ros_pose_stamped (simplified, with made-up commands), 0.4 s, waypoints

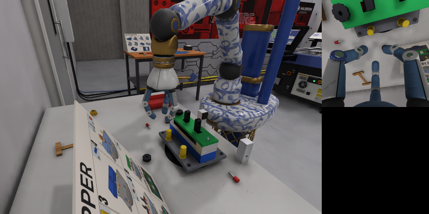R 584 64 143, 1 0 -100, 87 49 1, 36, tips 0 -26 147, 22 13 147, -23 14 147. Base. Camera 899 411 394, -60 -67 -44, -75 66 2
pose: {position: {x: 0.5844, y: 0.0636, z: 0.1430}, orientation: {x: 0.503, y: 0.864, z: 0.003, w: 0.005}}
gripper: {position: 0.0364}
thumb: {thumb_x: 0.0000, thumb_y: -0.0262, thumb_z: 0.1470}
index: {index_x: 0.0225, index_y: 0.0131, index_z: 0.1470}
middle: {middle_x: -0.0226, middle_y: 0.0136, middle_z: 0.1470}
base: {forward: 0.0000, left: 0.0000, turn_left: 0.000}

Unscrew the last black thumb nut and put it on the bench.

pose: {position: {x: 0.4973, y: 0.0523, z: 0.1550}, orientation: {x: 0.443, y: 0.896, z: -0.002, w: 0.001}}
gripper: {position: 0.0365}
index: {index_x: 0.0226, index_y: 0.0131, index_z: 0.1470}
middle: {middle_x: -0.0229, middle_y: 0.0143, middle_z: 0.1471}
base: {forward: 0.0005, left: 0.0001, turn_left: 0.000}
